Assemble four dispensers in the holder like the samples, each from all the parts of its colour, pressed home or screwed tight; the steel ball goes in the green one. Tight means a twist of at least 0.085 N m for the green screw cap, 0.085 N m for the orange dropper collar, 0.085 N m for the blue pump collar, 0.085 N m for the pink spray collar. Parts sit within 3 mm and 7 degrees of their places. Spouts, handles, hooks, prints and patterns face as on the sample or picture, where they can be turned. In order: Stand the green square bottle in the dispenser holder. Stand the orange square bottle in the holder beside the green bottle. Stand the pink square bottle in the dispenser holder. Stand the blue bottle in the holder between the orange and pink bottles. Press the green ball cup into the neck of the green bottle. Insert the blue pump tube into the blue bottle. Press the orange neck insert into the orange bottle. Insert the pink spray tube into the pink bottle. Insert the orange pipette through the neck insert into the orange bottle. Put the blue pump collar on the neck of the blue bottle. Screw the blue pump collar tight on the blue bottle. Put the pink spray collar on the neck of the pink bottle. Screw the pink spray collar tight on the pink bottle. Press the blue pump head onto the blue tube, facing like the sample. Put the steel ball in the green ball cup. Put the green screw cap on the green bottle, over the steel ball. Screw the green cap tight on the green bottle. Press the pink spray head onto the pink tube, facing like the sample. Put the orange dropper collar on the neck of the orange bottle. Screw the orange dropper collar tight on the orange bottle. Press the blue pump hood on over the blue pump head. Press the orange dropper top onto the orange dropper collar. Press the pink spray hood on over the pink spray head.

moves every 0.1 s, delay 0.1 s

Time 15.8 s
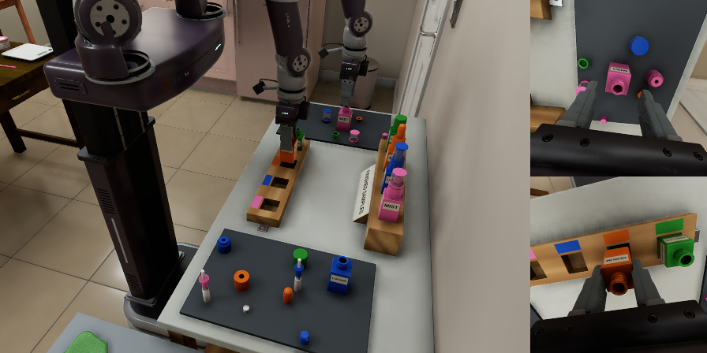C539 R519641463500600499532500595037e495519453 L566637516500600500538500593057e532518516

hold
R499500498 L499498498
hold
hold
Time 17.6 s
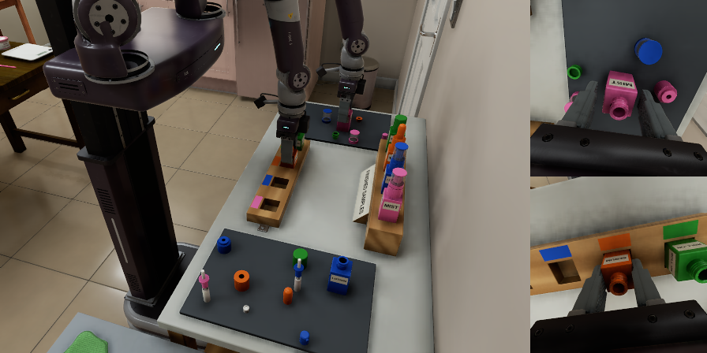C539 R520651463500600499531500595037e498528453 L566651515500600500537500593057e536531516

hold
hold
R499503499500500500520 L499499499500500500478
hold
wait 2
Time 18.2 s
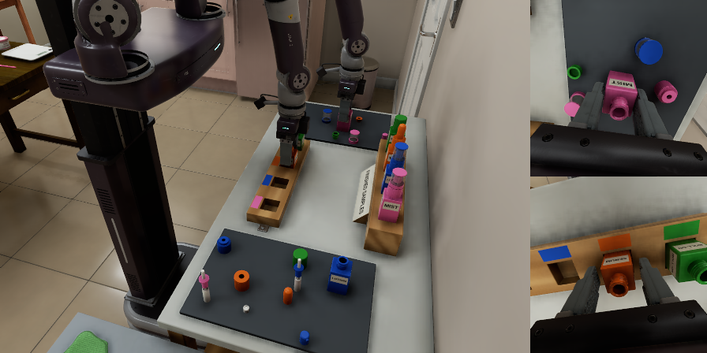C539 R520652463500600499531501595057e498529453 L566651515500600500537500593037e536531516

R498494500
R498487500 L498498500500500500497
R499478499 L498494499
R499471499 L497486497
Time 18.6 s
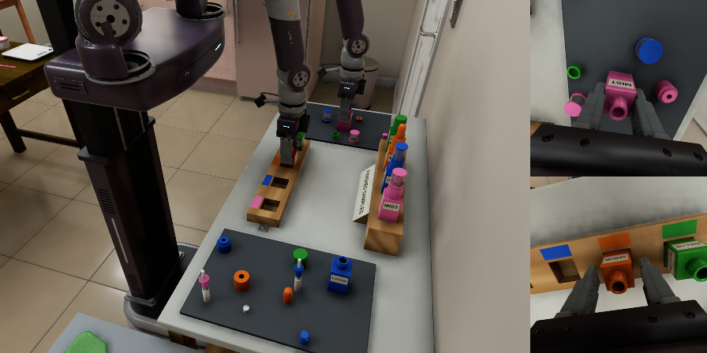C539 R520650463500600499531500595057e497527453 L566651515500600500537500593037e536530516

R500469491 L492476490
R503473477 L486466479
R507481462 L478466465
R509492449 L471476453500499500500
